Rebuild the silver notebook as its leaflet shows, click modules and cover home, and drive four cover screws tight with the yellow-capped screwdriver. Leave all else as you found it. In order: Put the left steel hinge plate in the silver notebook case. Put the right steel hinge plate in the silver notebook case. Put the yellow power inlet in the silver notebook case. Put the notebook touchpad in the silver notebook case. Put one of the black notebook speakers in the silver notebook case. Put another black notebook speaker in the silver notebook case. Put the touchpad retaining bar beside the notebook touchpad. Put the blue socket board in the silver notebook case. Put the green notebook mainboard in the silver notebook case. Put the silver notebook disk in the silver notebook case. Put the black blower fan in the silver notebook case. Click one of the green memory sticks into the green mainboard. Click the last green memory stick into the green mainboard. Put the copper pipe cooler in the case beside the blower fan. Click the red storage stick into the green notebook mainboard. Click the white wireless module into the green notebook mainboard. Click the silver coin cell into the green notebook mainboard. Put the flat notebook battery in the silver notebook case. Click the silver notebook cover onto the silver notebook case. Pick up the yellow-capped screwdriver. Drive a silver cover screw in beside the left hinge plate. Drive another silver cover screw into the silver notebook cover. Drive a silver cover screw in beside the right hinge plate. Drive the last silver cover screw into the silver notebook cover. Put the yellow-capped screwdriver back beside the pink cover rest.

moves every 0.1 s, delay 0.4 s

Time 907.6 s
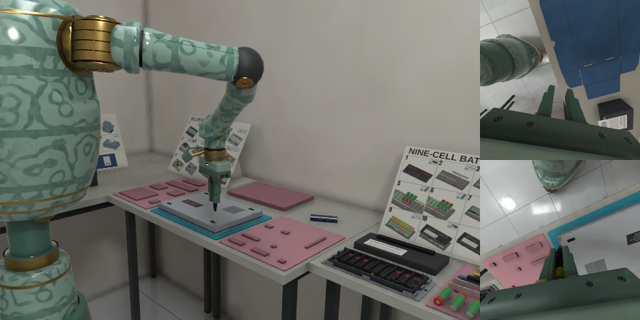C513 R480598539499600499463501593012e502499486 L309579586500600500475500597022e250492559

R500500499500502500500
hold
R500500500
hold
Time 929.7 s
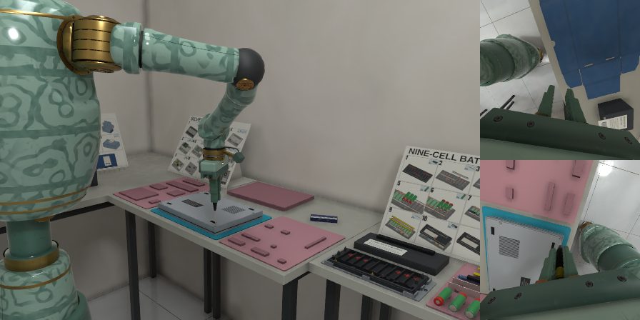C513 R481597539501600501491501400012e502499484 L309579586500600500475500597022e250492559

R499500501499440500500
R499500500500443500500
R500500500500464500500
R500499500500487500500
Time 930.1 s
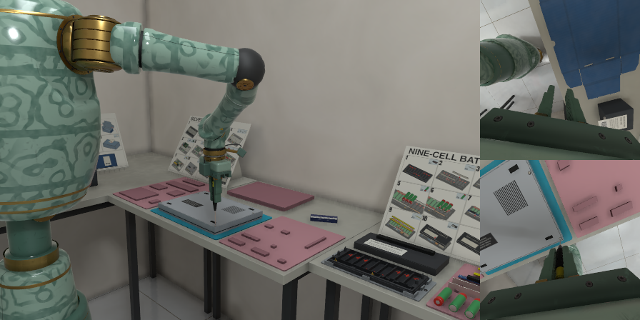C513 R481597539501600502572501430012e502499484 L309579586500600500475500597022e250492559

hold
R500499500500500500500
hold
R500500500
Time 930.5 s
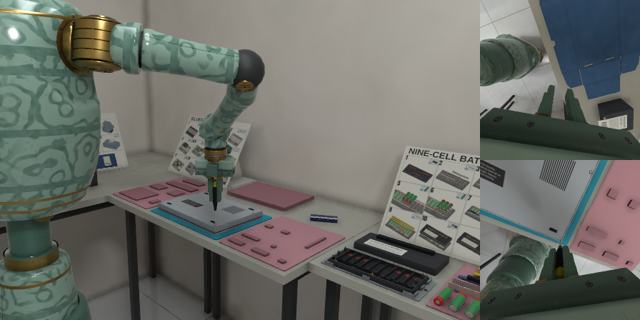C513 R481597539499600501599501488012e502500483 L310579586500600500475500597022e250492559

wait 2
R500500499500499500500
hold
R500500500500499500500
R500500500500489500500
R499501500500477499500e500498503
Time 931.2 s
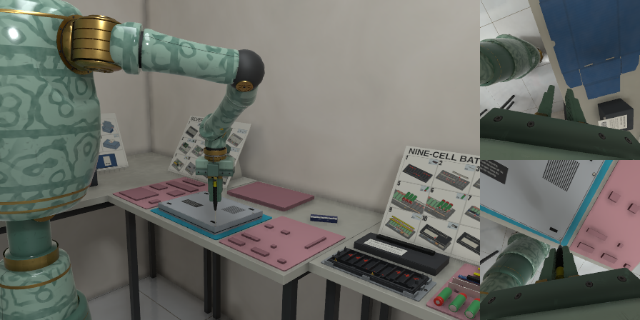C513 R481597539499600501599501489012e502500483 L309579586500600500475500597022e250492559

R499502500500471499500
R499501500500473500500
R500501499500503500500
R501500499501538500500
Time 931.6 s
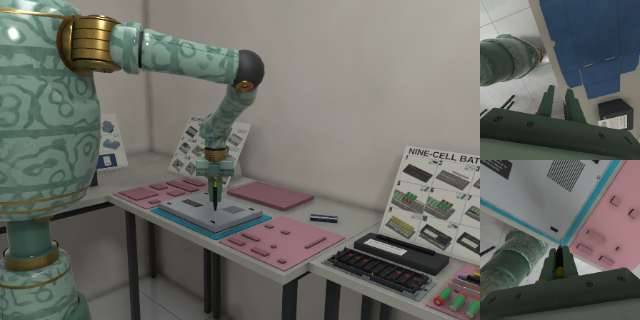C513 R481598539499600501600501506012e502500484 L309579586500600500475500597022e250492559

R501500499501557500500
R501500499501560501500e500498500
R501500499501561501500
R500500499500561501500
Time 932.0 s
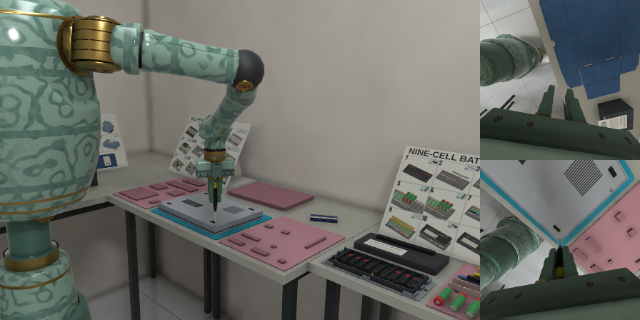C513 R481598539500600502600500501012e502500484 L309579586500600500475500597022e250492559

R500500499500560501500
R500500499500560501500
R500500499500561500500e500498502
R500500499499561500500
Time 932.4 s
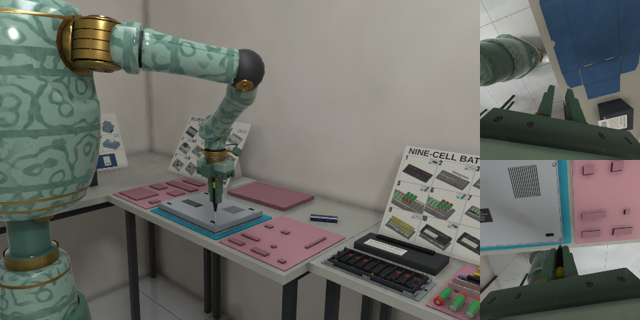C513 R481598539501600502564501423012e502500484 L309579586500600500475500597022e250492559

R499500499499561500500
R499500499500561500500
R499500499501561500500e500497502
R499500499501561500500
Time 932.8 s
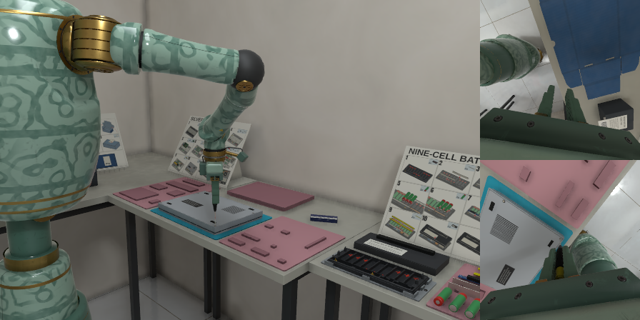C513 R481598539501600500481501402012e502500484 L309579586500600500475500597022e250492559

R498500500500561500500
R498500500500560500500
R499500500501561500500
R500500500501561501500
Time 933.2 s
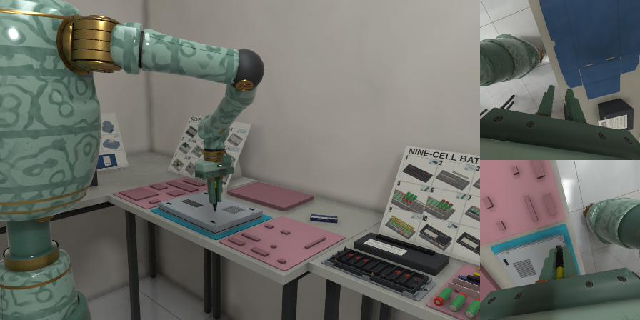C513 R481598539501600499412501453012e502499485 L309579586500600500475500597022e250492559

R500500500501561501500e500498501
R500500500501561501500
R499500500500561500500
R500500500500560501500
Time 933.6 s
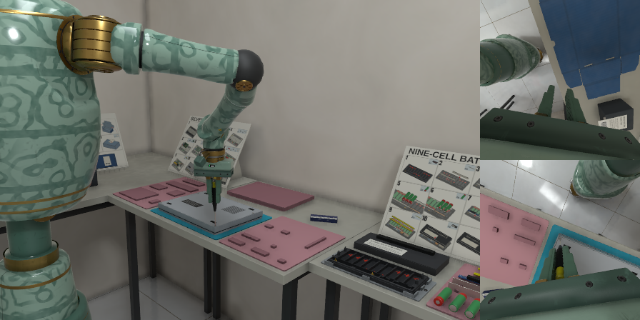C513 R480598539500600498408501538012e502500485 L309579586500600500475500597022e250492559

R500500501500560501500
R500500501500558500500e500498501
R500500500500539500500
R500500500
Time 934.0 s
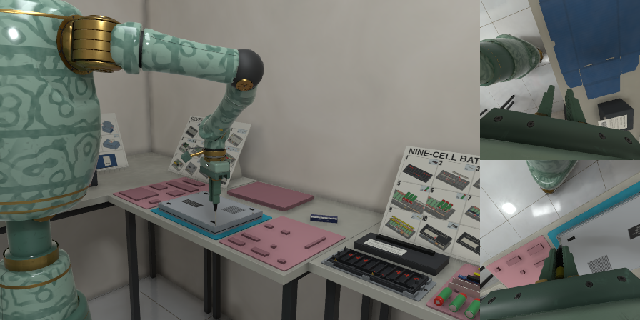C513 R480598539498600499483500598012e502500485 L309579586500600500475500597022e250492559

R500500500500503500500
hold
hold
hold
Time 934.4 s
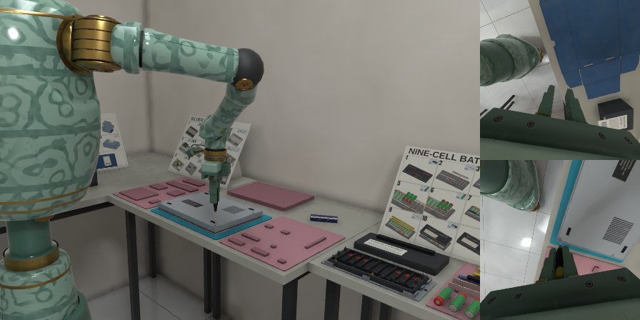C513 R480598539498600500528501596012e502499485 L309579586500600500475500597022e250492559

hold
hold
R500499499500475500500
R500498499500450500500
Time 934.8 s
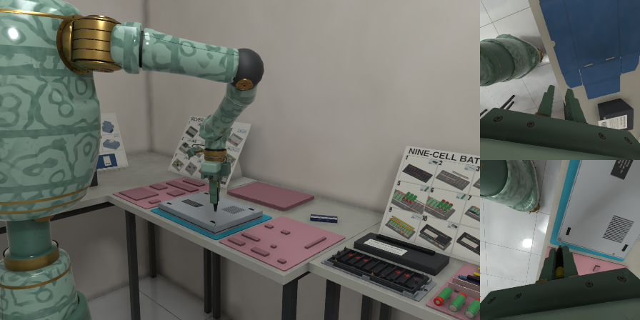C513 R480598539498600499528501596012e502499485 L309579586500600500475500597022e250492559

R499497499500440500500
R499497499500440499500e500498502
R500498499499440499500
R501499499499440499500
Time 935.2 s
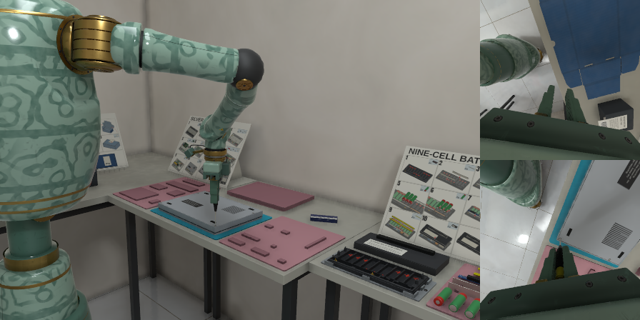C513 R480598539498600499482501598012e502500485 L310579586500600500475500597022e250492559

R501500499499440500500
R501500498500440500500
R501500499500439500500e500499500
R501500499500439500500
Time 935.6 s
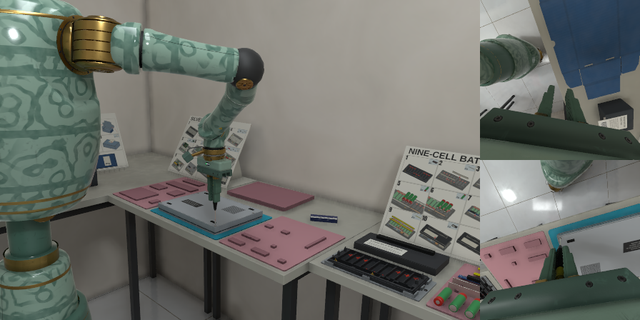C513 R480597539500600498419501558012e502499485 L309579586500600500475500597022e250492559

R501499500500439500500
R501500500500439500500
R501500500500439499500
R501499500500439499500e500498501
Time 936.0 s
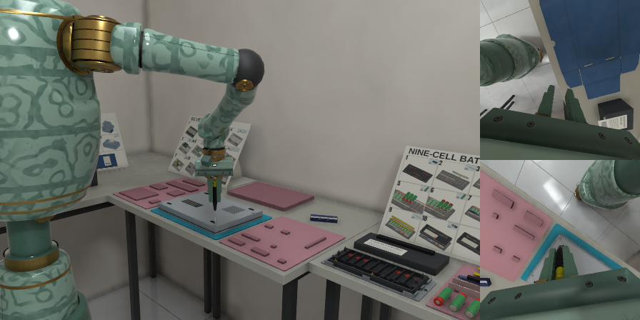C513 R481597538501600499404501474012e502499485 L309579586500600500475500597022e250492559

R500499501499439500500
R500499501499443500500
R500500500500464500500
hold
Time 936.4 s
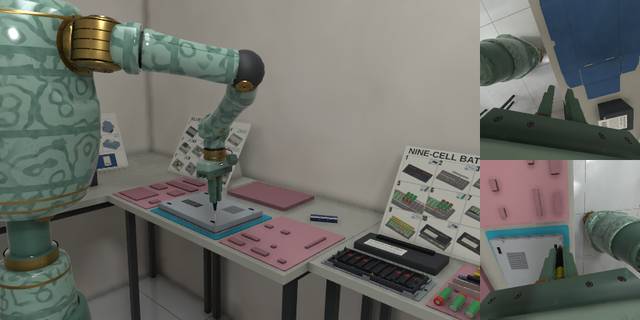C513 R481597539501600501470501405012e502500484 L310579586500600500475500597022e250492559

R500500500500498500500
hold
hold
hold
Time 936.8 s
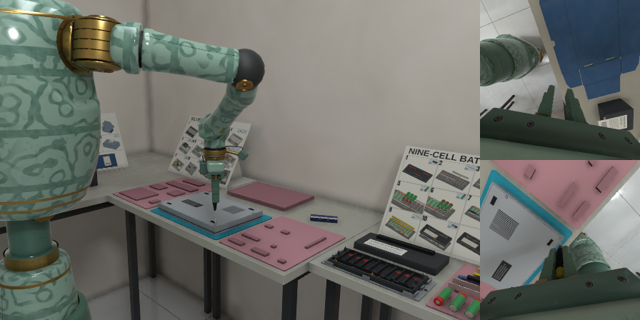C513 R481597539501600501513501401012e502500483 L310579586500600500475500597022e250492559

hold
hold
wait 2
R500500500500475500500
R500500501500450500500
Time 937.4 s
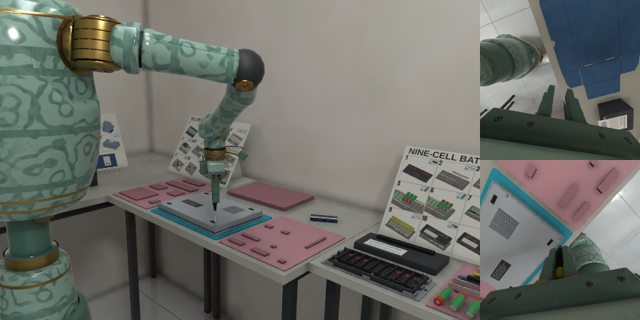C513 R481598539501600501513500401012e502500484 L309579586500600500475500597022e250492559

R500500501500440499500
R499500501500440499500e500499502
R499501500500440500500
R499501500500439500500
R499501500500439500500
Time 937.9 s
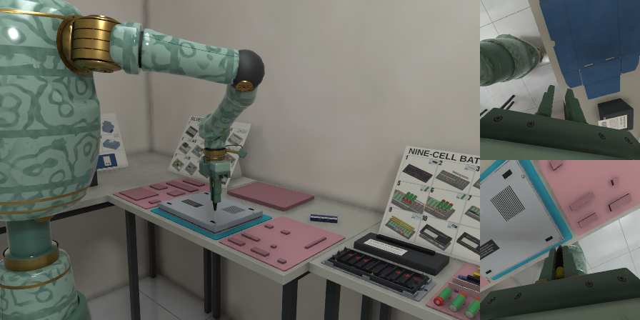C513 R481598539501600501573500431012e502500483 L310579586500600500475500597022e250492559

R499501500500448499500
R500500500500488500500
R501500499500533501500e500498501
R501500499500556501500
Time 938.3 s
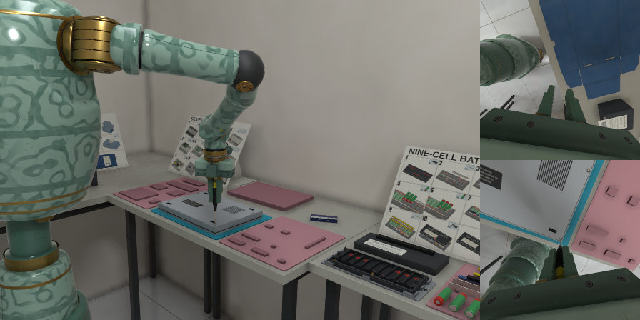C513 R481598540499600502599501512012e502501483 L309579586500600500475500597022e250492559

R501500499500560500500
R501500499500560500500
R501500499500561500500
R500500499500561500500e500498502
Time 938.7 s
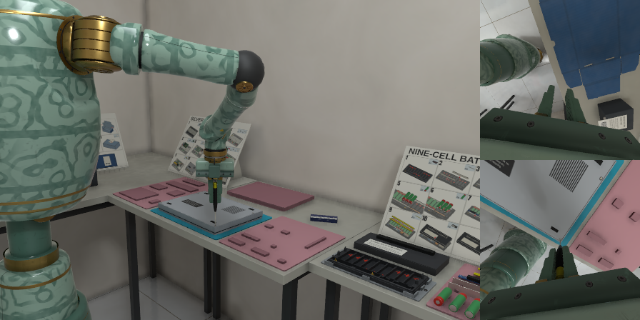C513 R481598539500600502594501467012e502500484 L309579586500600500475500597022e250492559

R500500499500560500500
R500500499500561500500
R499500499500561500500
R499500499500561500500e499499504
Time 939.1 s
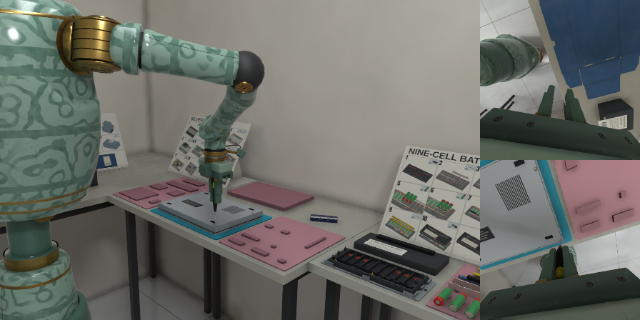C513 R481598539501600501544501410012e502500484 L309579586500600500475500597022e250492559

R498500499501560500500
R499500499501561500500
R499500499501561500500
R499500499501560500500e500498502
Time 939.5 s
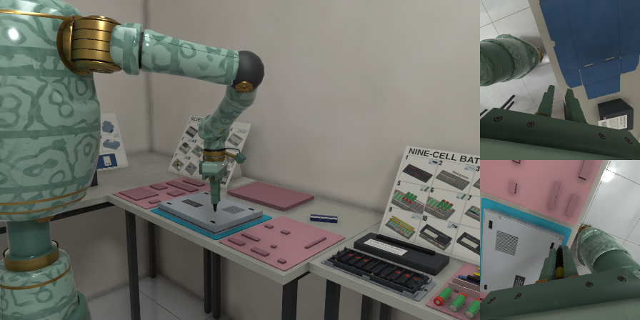C513 R481598539502600499458500409012e502500484 L309579586500600500475500597022e250492559

R499500499501561501500
R499500500501561501500
R499500500500561501500
R499500501500561501500
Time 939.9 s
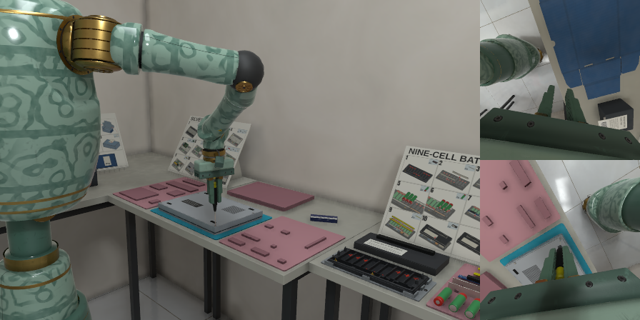C513 R481598538502600499401502486012e502500485 L309579586500600500475500597022e250492559

R500500501500561501500e500498501
R500500501501561501500
R500500501501561500500
R500500501500561500500
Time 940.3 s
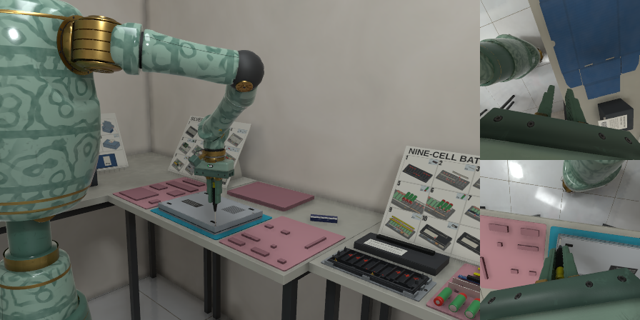C513 R480598539499600498427501568012e502500485 L309579586500600500475500597022e250492559

R500500501500557500500e500498502
R500500501500536500500
R500500500500514500500
hold
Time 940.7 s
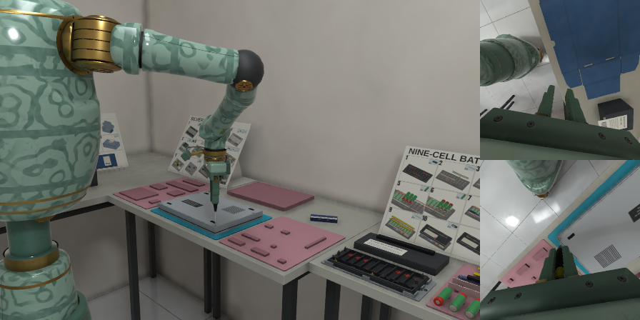C513 R480598539498600499496501600012e502500485 L309579586500600500475500597022e250492559

hold
hold
hold
hold
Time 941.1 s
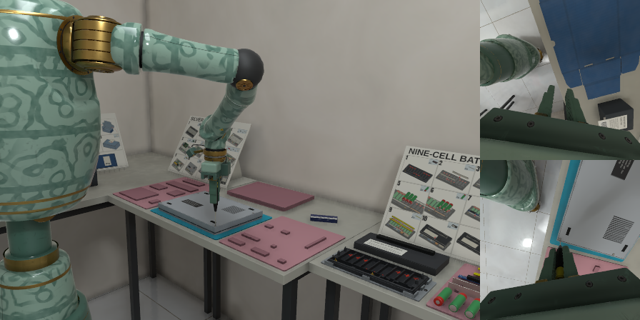C513 R480598539498600499528501596012e502500485 L309579586500600500475500597022e250492559

R500500499
hold
hold
hold
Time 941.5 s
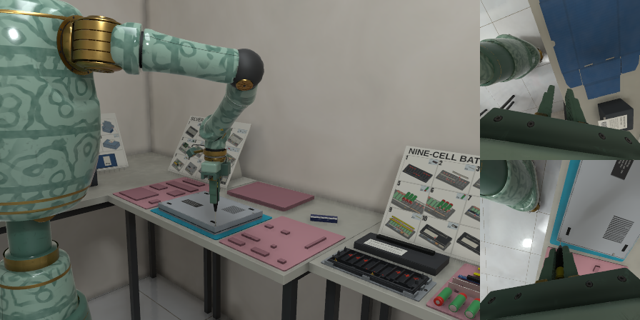C513 R480598539498600499528501596012e502500485 L309579586500600500475500597022e250492559

hold
hold
R499499499500476500500
R499498499500451500500
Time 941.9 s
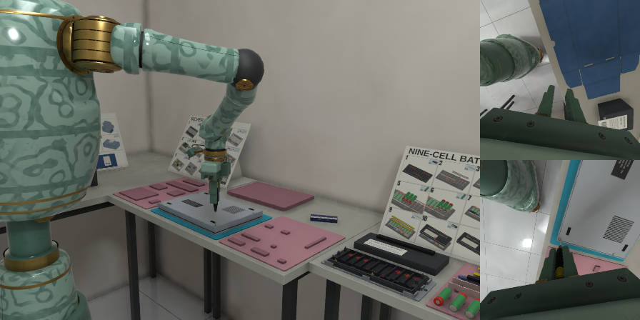C513 R480598539498600500528501596012e502500485 L309579586500600500475500597022e250492559

R500497499500440499500
R500498499499439499500
R500499498499439500500e500498501
R500499499499440500500
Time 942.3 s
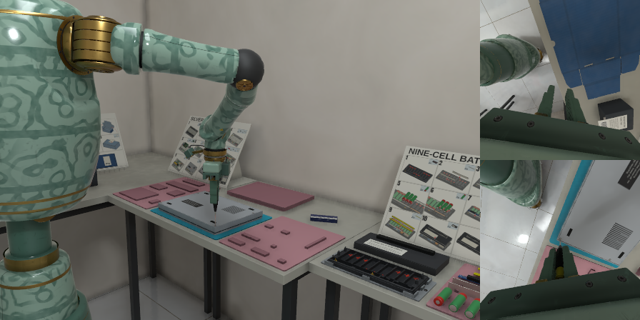C513 R480598539498600499494501600012e502500485 L310579586500600500475500597022e250492559

R501499499500440500500
R501500499500440500500
R501500499500439500500e500499500
R501499499500439500500
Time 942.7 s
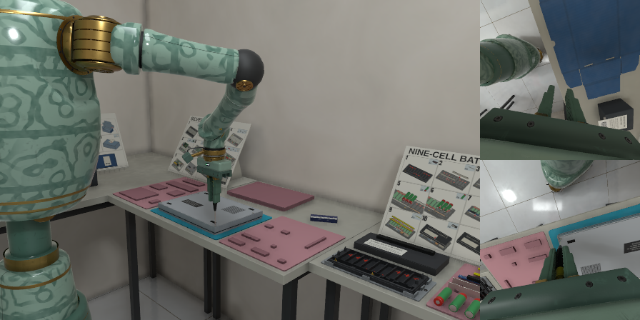C513 R480597539500600498419501558012e502500485 L309579586500600500475500597022e250492559

R501499500500440499500
R501500500500439499500
R501500500499439500500
R501499500499440500500
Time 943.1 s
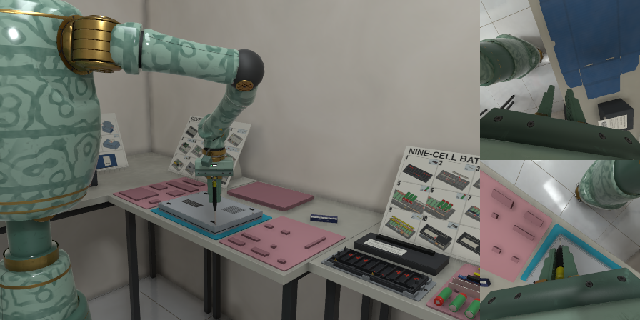C513 R481597538501600499407500464012e502500484 L309579586500600500475500597022e250492559

R501499501500439500500e500498501
R500500501500439499500
R500500501500439499500
R499500501499439500500
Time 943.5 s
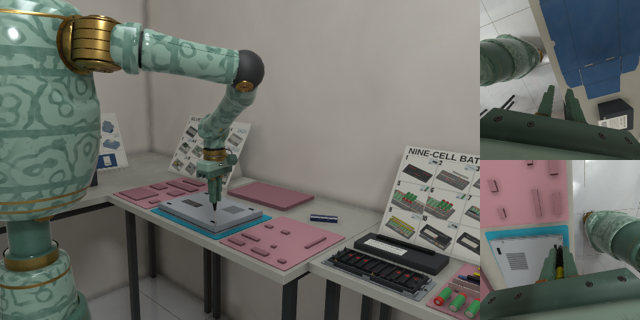C513 R481597538501600500469500405012e502500483 L310579586500600500475500597022e250492559

R500499501500439500500
R499499501500439500500
R499500500500440499500e500498502
R499500500500444499500
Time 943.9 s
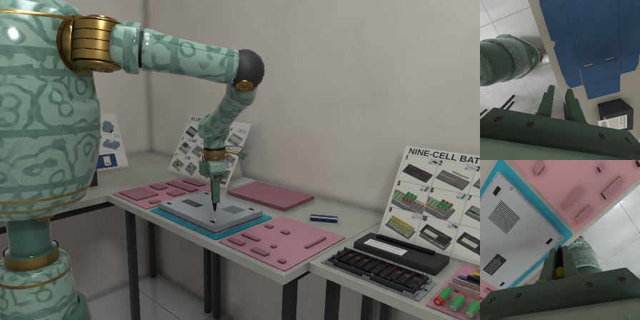C513 R481598539501600501545500411012e502500484 L309579586500600500475500597022e250492559

R499499500500464500500
R500499500
R501500500500498500500
R500500500
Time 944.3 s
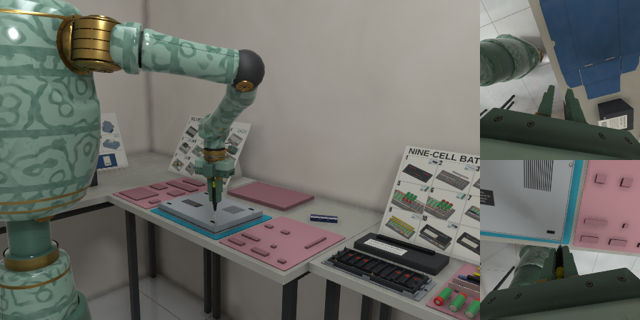C513 R481598539501600502597500477012e502500484 L309579586500600500475500597022e250492559

hold
hold
hold
hold
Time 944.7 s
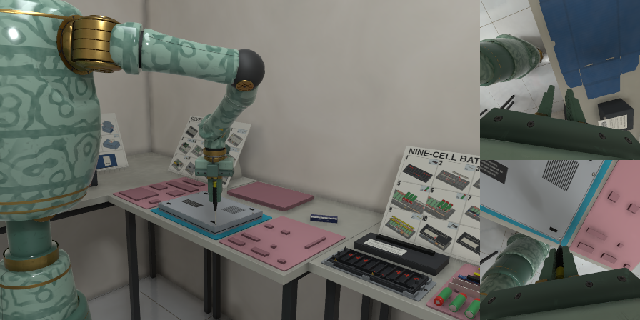C513 R481598539500600502599500489012e502500483 L309579586500600500475500597022e250492559

hold
R500501499500487500500
R500502499500474500500
R500502500500469500500
R499501500500476501500
R500500500500507501500
R501501500500540500500
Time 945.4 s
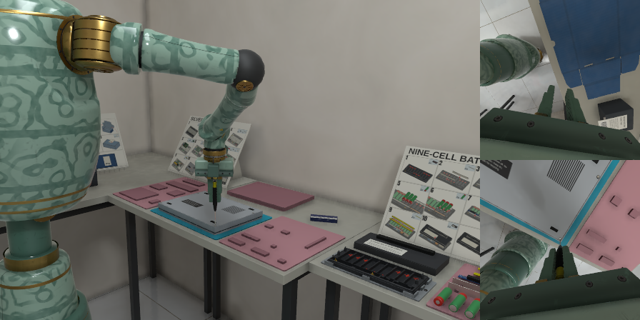C513 R481598539500600502599500513012e502500483 L309579586500600500475500597022e250492559

R501500499500557500500
R501500499500561500500e500498502
R501500499500561500500
R501500499500561500500
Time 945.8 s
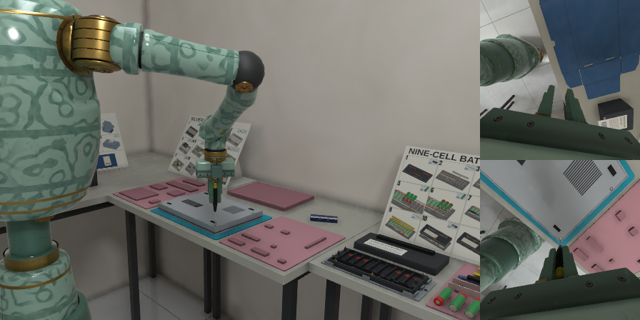C513 R481598539499600502600501500012e502501483 L309579586500600500475500597022e250492559

R500500498500561500500
R500500498500562500500e499499504
R499500499501561500500
R499500499501562500500
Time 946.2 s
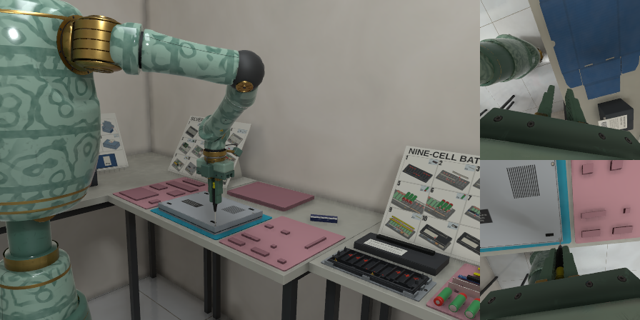C513 R481598539501600501554501416012e502501483 L309579586500600500475500597022e250492559

R499500498501561500500
R499500498501561501500
R499500499501561501500e500499502
R499500499500562501500
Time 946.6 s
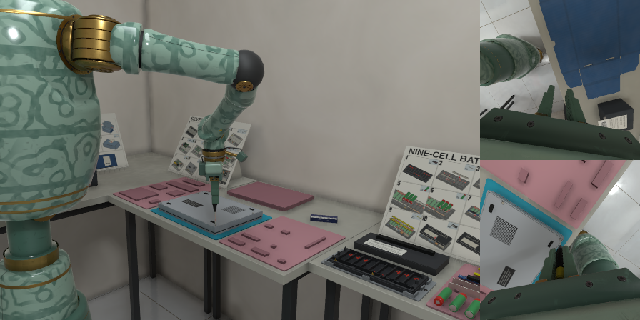C513 R481598538502600500468501405012e502500484 L309579586500600500475500597022e250492559

R499500500500561501500
R499500500500561501500
R499500500500561501500e499499504
R499500501500561500500
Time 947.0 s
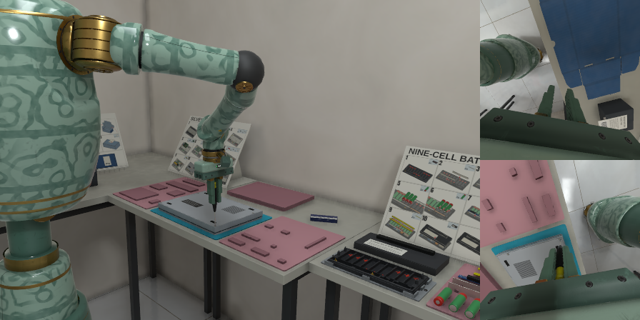C513 R481598538502600499411501455012e502500484 L309579586500600500475500597022e250492559

R499500501500561500500
R500500501500561500500
R500500501501561500500
R500500501501561500500e500498501
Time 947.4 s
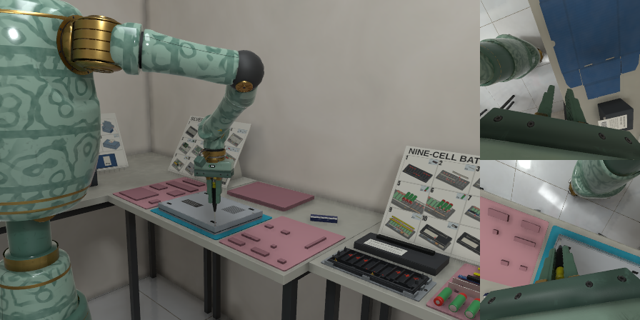C513 R480598538500600498409501541012e502500485 L309579586500600500475500597022e250492559

R500500501501561500500
R500500501501558500500
R500500500500537500500
R500500500500514500500
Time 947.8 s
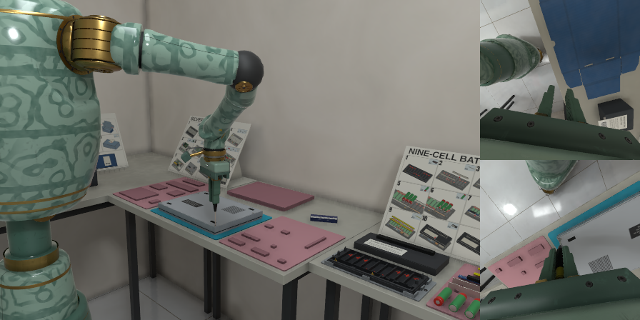C513 R480598539499600499473501596012e502500485 L309579586500600500475500597022e250492559

hold
hold
hold
hold
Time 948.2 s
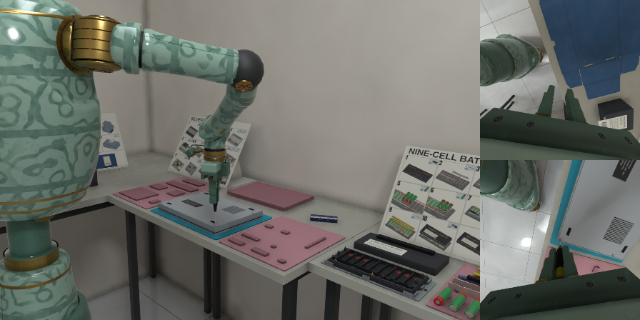C513 R480598539498600499528501596012e502500485 L309579586500600500475500597022e250492559

R500499499500475500500
R500498498500451500500
R500497498500440500500e501496499
R500497499500440500500
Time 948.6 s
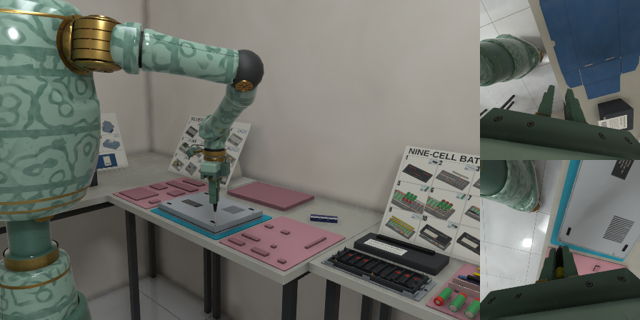C513 R480598539499600499528501596012e502500485 L309579586500600500475500597022e250492559

R500496499500439500500
R500497498499439500500
R500497499499440500500
R501498499500439499500
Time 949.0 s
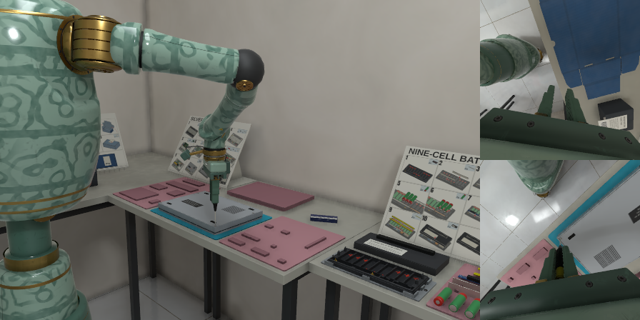C513 R480597539499600499452500588012e502499484 L309579586500600500475500597022e250492559

R501499500500439500500e500498501
R501500500499440500500
R502499501499439499500
R501500500500439499500
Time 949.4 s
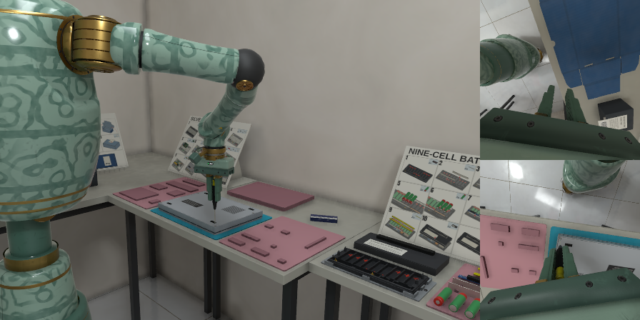C513 R480596538500600499400500507012e502500483 L309579586500600500475500597022e250492559

R501499500500440500500
R501499500500440500500
R501500500500440499500e500498501
R500500501500440499500
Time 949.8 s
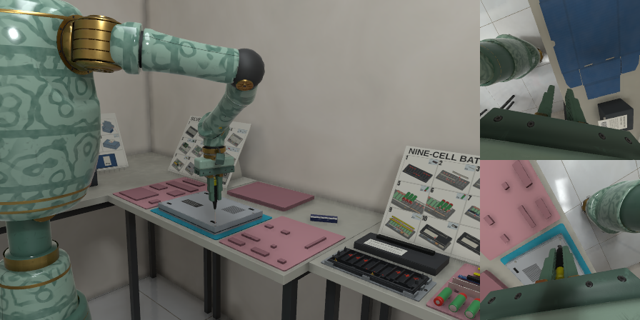C513 R481596538501600499424500435012e502500484 L309579586500600500475500597022e250492559

R500499501500439500500
R500499500500439500500
R500500500500440500500
R500500501500439499500
